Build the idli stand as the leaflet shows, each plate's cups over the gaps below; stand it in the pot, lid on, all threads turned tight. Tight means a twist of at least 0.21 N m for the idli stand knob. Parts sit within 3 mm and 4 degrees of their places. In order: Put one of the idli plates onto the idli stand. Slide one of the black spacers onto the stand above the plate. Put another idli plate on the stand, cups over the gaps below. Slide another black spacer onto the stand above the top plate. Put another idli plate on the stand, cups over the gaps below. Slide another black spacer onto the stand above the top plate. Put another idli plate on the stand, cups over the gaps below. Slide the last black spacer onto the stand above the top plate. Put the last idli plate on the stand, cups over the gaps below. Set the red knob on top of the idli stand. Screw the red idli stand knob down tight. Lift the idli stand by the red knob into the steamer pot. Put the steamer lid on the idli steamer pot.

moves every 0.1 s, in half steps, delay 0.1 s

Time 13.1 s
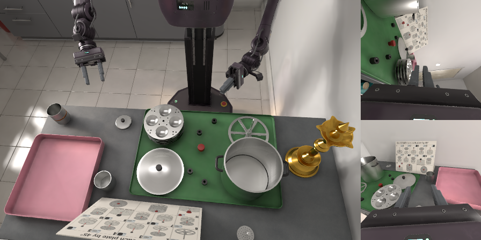C562 R405681390523537410403500475050e392608512 L529708394436500423488401510008e596659504

R589502442519490505500e459520448 L508516494513482520500
R593492444529492508500e458520441 L509512495510486515500
R591488448534494511500 L507508499507490509500
R588486450536494513500 L503504500504494505500
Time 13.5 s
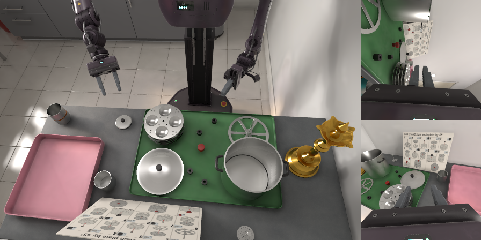C562 R422681379527552419405501469050e384612503 L530710393444500417499400501008e590661507

R584486451534494511500 L502500499501498502500
R581486451533494512500
R581486451533494512500
R579486455531494513500e509512306
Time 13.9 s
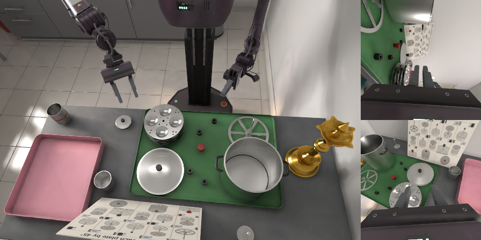C562 R440678368525572436407500464050e374619473 L530711392446500416500400500008e588661508

R576486460530494512500e534490322 L502500503
R559488471524496511500e538482362
R540494483516498508500e534484414
R521496494508498504500
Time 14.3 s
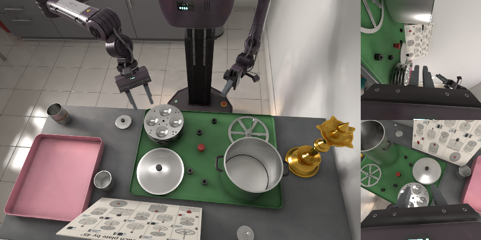C562 R455676359520586453408500461050e381618433 L530711392446500416500400500008e588660508

R507498502
hold
hold
hold
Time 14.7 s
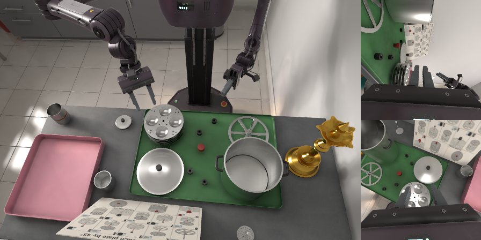C562 R456675359520587454408500460050e382618431 L530711393446500416500400500008e588660508

hold
L503500500
R502498503 L503500500
hold
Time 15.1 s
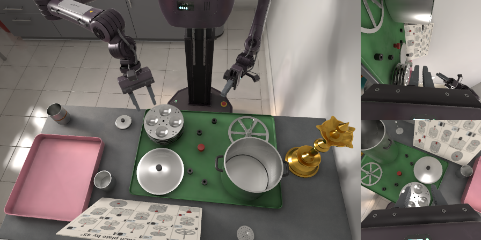C562 R456676359520587454408500460050e382618431 L530711392446500416500400500008e588661508

hold
hold
B502507501
R501498502 B506518504
B509526505
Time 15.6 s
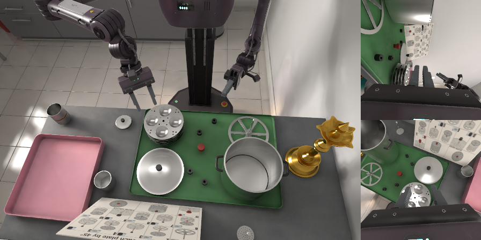C562 R457675358520586454408501460050e383618431 L531711392446500416499400500008e589661507

L512502496 B508522505
B504511503
hold
hold
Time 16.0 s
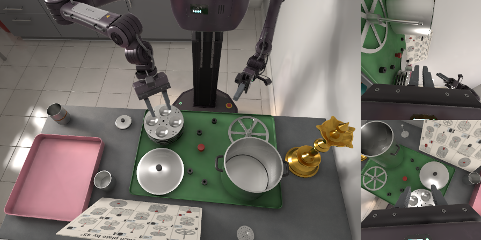C562 R470676352520587455409500459050e392618425 L543711387447500415501400500008e597661504

hold
hold
hold
hold
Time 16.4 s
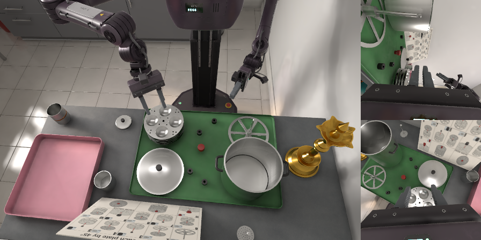C562 R466675354521587455409500459050e391618425 L540711388447500415500400500008e596661505

hold
hold
hold
R519504505500496500500 L479506506
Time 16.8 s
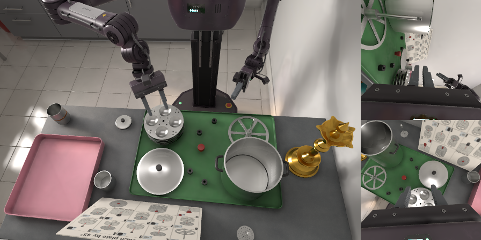C562 R467675354521587455409500459050e391618425 L540711388447500415500400500008e596661505

R545510505500494500500 L460514511
R569516506500490500500 L438522516
R587518510500486500500 L422528521
R594520512500486500500 L412532524
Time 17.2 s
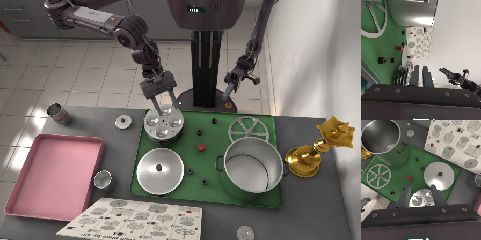C562 R480679355524587456412500452050e397619416 L527716391447500415500400500008e590665504

R598522514500486500500 L408532525
R600522513500484500500e559506435 L406532526500502500500
R600522513500484500500e565508440 L408532525
R600522513498484501500e568510444 L405532519
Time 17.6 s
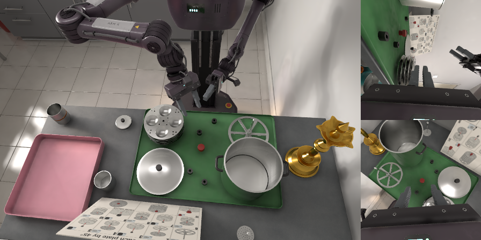C562 R502684357529587460418500442050e411621402 L506723396447500415500400500008e580671501

R600522513499484498500e571512451 L406528511e446532477
R598522511499484498500 L413522493
R597522512500484500500 L424514476
R600520513500484500500 L443506474
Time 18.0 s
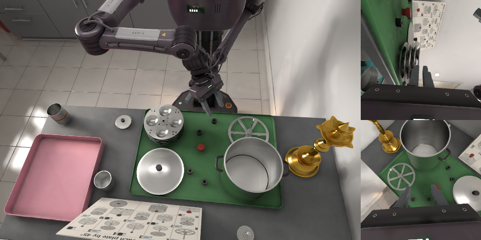C562 R524689360533587463426500433050e428624391 L486728394447500415500400501008e568678495

R600522513499486498500 L463504483
R598522514499486498500 L484502492
R598520514500484500500
R592518513500484500500
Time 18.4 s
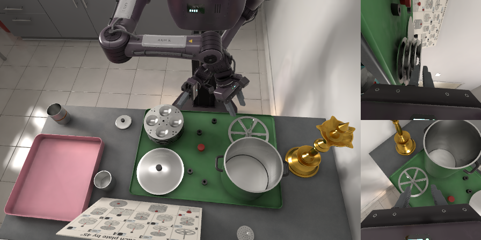C562 R543694362537587467433500426050e441626387 L481729391447500415500400500008e564680492

R581518512499488498500
R560514508499492498500
R539508504500494500500
R518502503500496500500
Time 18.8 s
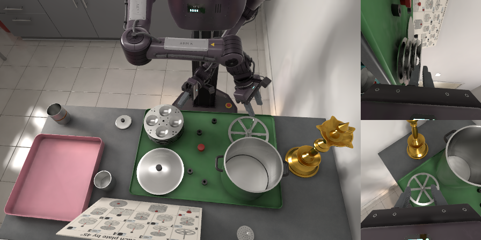C562 R559698364540587470439500420050e457629385 L482729392446500416500400500008e564680492

hold
hold
hold
hold
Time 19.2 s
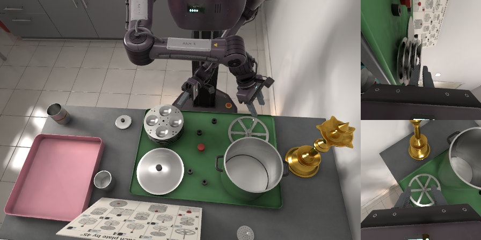C562 R560698364540587470440500420050e459629385 L481729392446500416500400500008e564680492

hold
R498498504
hold
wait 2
L494498489e503510488
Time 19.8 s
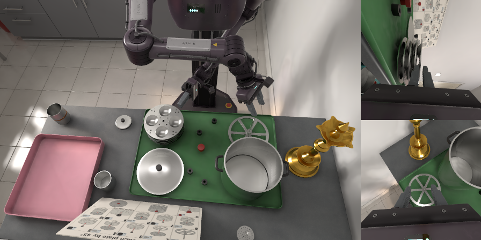C562 R560698364540587470440500420050e459629385 L481729392446500416500400500008e564680492

L488498479e504516476
L484496477
L485498478
L485498481
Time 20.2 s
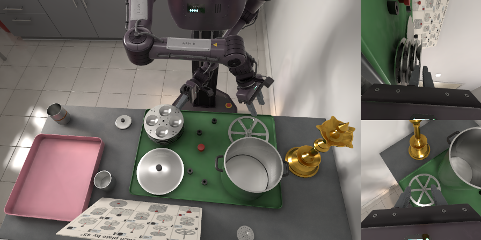C562 R560698364540587470440500420050e459629385 L479728387446500416500400500008e564682489

L488498484e498512481
L493498491
hold
hold
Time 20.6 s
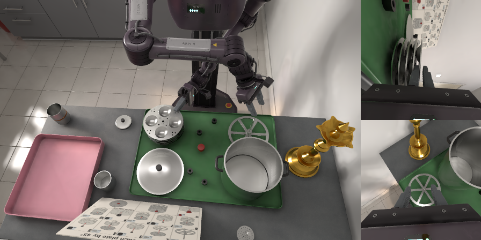C562 R560698364540587470440500420050e459629385 L477728384446500416500400500008e563684485

L500498503500500500491
hold
hold
hold
L501496502
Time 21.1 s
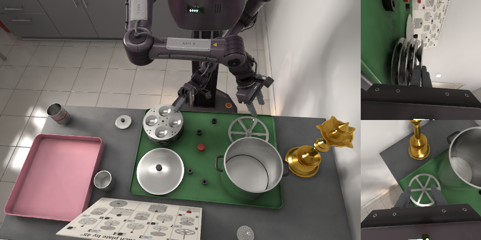C562 R560698364540587470440500420050e459629385 L477729384446500416500400500002e563684485

L501480502
L501462502
L512456503
L530456502
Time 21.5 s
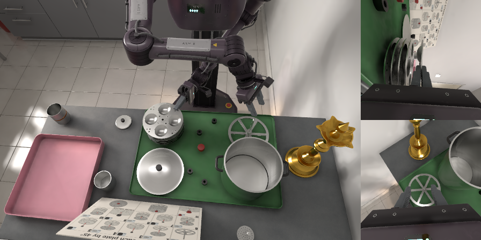C562 R560698364540587470440500420050e459629385 L477723384446501416500400499002e564683487

L554462498
L579470496
L592472496
L594470496
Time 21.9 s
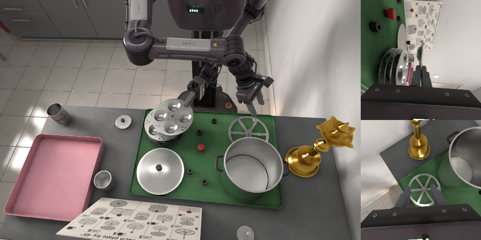C562 R560698364540587470440500420050e459629385 L491716383446501416499400499002e572680493

L597472494498500501500
L597474494
L597476494
L598480491
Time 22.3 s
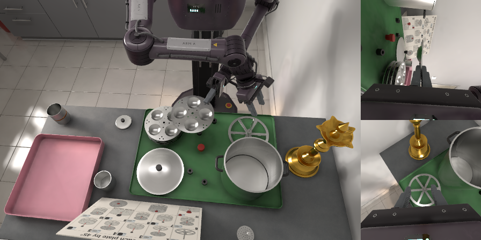C562 R560698364540587470440500420050e459629385 L513710382446501416500400499002e586674497

L597484490
L598486488
L598488488
L598492485
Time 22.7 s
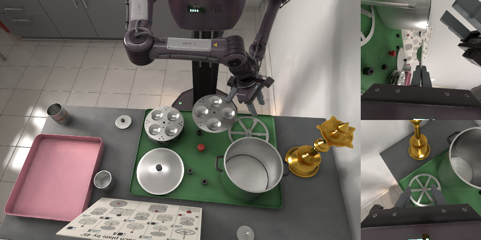C562 R560698364540587470440500420050e459629385 L535707380446501416500400499002e598667499

L597496484
L597498484
L596498485
L588498486e530486486
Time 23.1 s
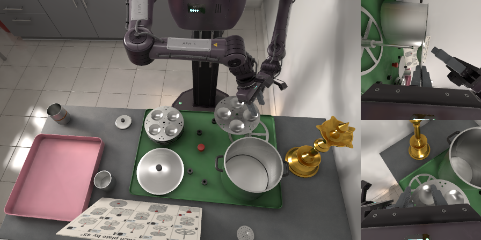C562 R560698364540587470440500420050e459629385 L558706376446500416500400500002e607661498

L571500487
L551506490
L527514496
L508520501
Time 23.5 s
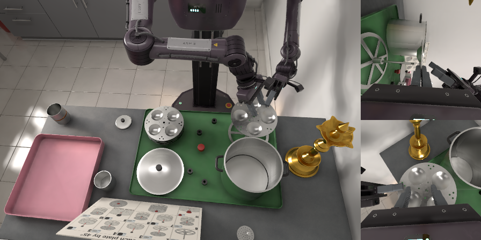C562 R560698364540587470440500420050e458629385 L572708373446500416500400500002e612659496

L498514501
L497504502
hold
hold
hold
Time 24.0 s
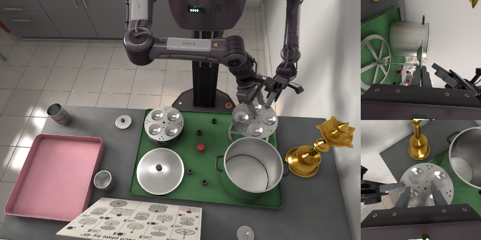C562 R560698364540587470440500420050e458629385 L572710373446500416500400500002e612661495

hold
L497496502498500501500
L495496504
hold
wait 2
